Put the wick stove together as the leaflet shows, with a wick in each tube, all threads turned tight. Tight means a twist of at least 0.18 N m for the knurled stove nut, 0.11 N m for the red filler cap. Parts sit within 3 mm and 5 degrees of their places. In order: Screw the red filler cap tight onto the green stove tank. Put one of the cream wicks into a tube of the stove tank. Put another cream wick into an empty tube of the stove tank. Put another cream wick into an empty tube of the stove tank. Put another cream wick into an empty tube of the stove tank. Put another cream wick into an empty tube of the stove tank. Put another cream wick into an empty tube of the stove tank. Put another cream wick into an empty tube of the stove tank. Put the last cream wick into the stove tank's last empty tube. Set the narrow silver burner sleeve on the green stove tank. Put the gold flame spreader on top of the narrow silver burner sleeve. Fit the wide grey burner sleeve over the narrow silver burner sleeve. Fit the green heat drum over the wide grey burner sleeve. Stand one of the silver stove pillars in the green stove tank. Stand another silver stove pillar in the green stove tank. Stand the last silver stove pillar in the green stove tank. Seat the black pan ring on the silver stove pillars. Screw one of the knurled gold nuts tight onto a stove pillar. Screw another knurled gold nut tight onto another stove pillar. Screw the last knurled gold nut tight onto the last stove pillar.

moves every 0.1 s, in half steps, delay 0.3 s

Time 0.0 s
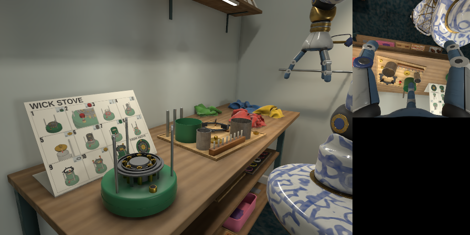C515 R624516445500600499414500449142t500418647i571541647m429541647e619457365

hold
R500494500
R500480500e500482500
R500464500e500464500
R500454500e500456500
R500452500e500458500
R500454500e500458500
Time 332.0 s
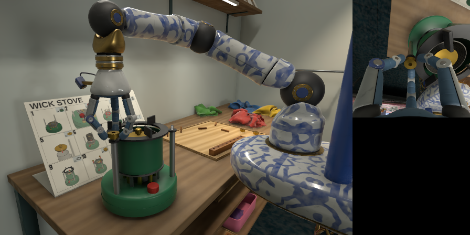C515 R464547372500600500578500562031t500477646i521511647m479512647e520486430

R500498500500568500500t500503499i496498498m504498498e505488496
R500498500500590500500t500506497i493496496m508495495
R500498500499606498500t500507496i491495495m510494494
R501498502499612498500t500507497i491495496m510492495e510476487
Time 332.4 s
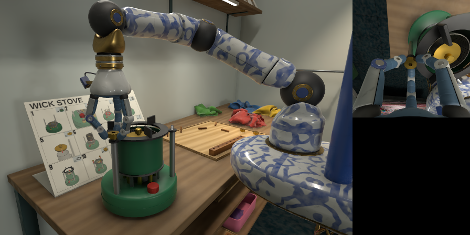C515 R464546372500600500593500536025t500479647i517510646m482511647e521484429

R500498500500614500500t500507497i491496496
R500498500500614500500m509492495
R500498500499614498500e510478483
R499498503499614498500
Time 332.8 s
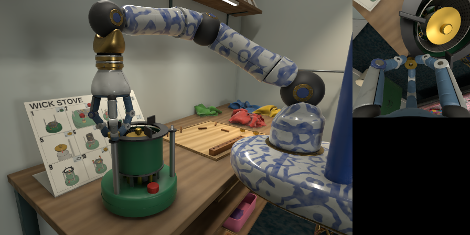C515 R464547372500600500590500456022t500481645i516509645m484511646e524478427

R498498501499612498500
R500498500499614498500e509480481
R499498503499614498500
R499498503499612498500
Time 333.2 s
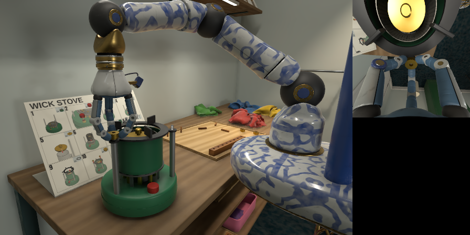C515 R464547372500600500526500404022t500481645i516509645m484511646e526473423

R499498503499612498500i490495495m509491495
R499498503499614498500e510482478
R501498502499614498500
R501498502501614497500
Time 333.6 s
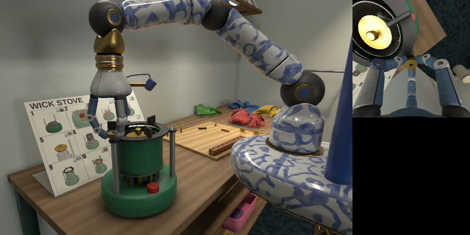C515 R464547372500600500444500417022t500481645i516509646m484511646e529469418

R501498502501612497500
R501498502499612498500e509486481
R501498502500614500500
R501500502500614500500
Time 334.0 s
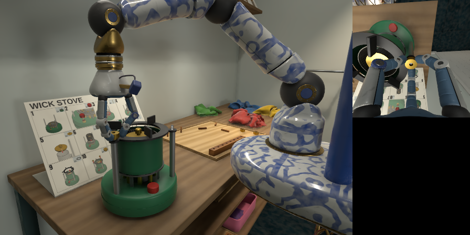C515 R464547372501600500401501488022t500481645i516509645m484510646e531465413

R503498501499612498500i489497495m507492495
R503498501499612498500
R501500502499614498500e508492479
R502500499500614500500
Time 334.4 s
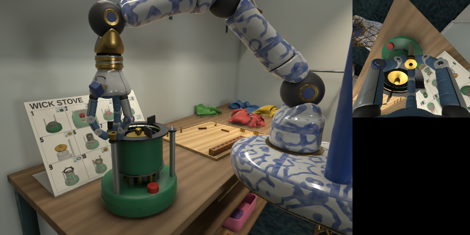C515 R464547372500600499426500567022t500480646i516508645m484510646e534462408

R502498499499612498500
R502498499499612498500i491496496
R502500499501612497500
R502500499501612497500e505496481
